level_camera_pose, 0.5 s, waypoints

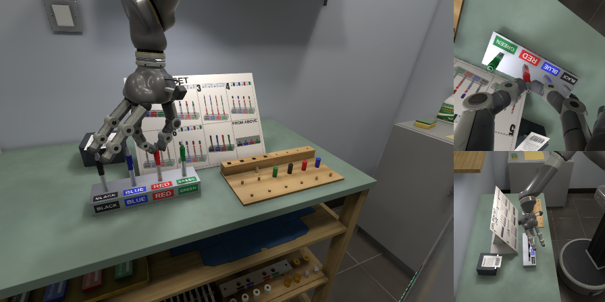R -167 242 496, -5 100 -6, -66 -8 -74, 5, tips 0 -18 176, 30 125 157, 0 10 177, -30 125 157. Camera 389, 1 46 89, 100 -3 0
R458561374495600494434492426005t500500500i500500500m500500500r500500500

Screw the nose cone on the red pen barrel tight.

R458561374491600502402491517000t500513495m500482492r500501501
